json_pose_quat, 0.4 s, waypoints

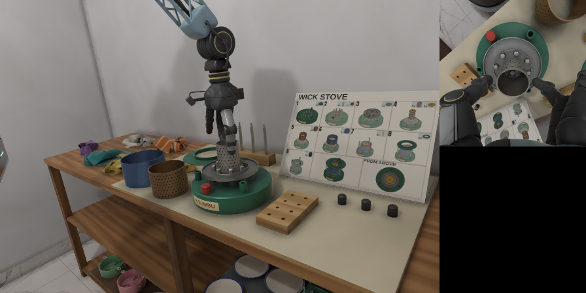R 720 30 187, 0 1 -100, 34 94 1, 82, tips 0 -54 176, 30 124 157, 0 51 178, -30 121 160. Camera 294 -674 419, 47 83 -28, 85 -52 -12
{"arm": {"position": [0.720, 0.030, 0.187], "rotation": [0.001, 0.173, 0.985, 0.005], "gripper": 0.082, "thumb": [0.000, -0.054, 0.176], "index": [0.030, 0.124, 0.157], "middle": [0.000, 0.051, 0.178], "ring": [-0.030, 0.121, 0.160]}}

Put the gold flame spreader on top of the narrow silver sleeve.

{"arm": {"position": [0.720, 0.031, 0.216], "rotation": [-0.002, 0.176, 0.984, -0.001], "gripper": 0.083, "middle": [0.000, 0.052, 0.178], "ring": [-0.030, 0.126, 0.156]}}
